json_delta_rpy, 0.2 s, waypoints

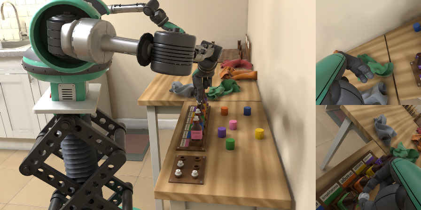R 431 20 131, -2 0 -100, 0 100 0, 2, tips 15 34 124, 16 57 126, 7 44 65, -10 42 57, -21 41 52. L 406 330 251, -1 -1 -100, -100 0 1, 43, tips 15 -18 125, 24 -76 126, 7 -76 125, -10 -40 66, -21 -39 60. Camera 199 -1050 524, 7 93 -35, 99 -10 -7

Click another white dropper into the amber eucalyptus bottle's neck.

{"right": {"position": {"x": 0.1, "y": 0.1, "z": -2.3}, "rotation": {"roll": 0.3, "pitch": -0.5, "yaw": -0.2}, "grip": 0.00, "thumb": {"thumb_x": 1.0, "thumb_y": 7.1, "thumb_z": -2.0}, "index": {"index_x": 1.0, "index_y": -7.2, "index_z": -2.2}, "middle": {"middle_x": -0.1, "middle_y": -0.1, "middle_z": -0.2}, "ring": {"ring_x": -0.3, "ring_y": 0.4, "ring_z": -0.2}, "little": {"little_x": 0.5, "little_y": -0.1, "little_z": 0.0}}, "left": {"position": {"x": 0.2, "y": -0.8, "z": 0.3}, "thumb": {"thumb_x": -0.1, "thumb_y": -0.2, "thumb_z": 0.0}, "index": {"index_x": 0.0, "index_y": -0.6, "index_z": 0.0}, "middle": {"middle_x": 0.0, "middle_y": -0.6, "middle_z": 0.0}, "little": {"little_x": -0.2, "little_y": -0.4, "little_z": -0.4}}}
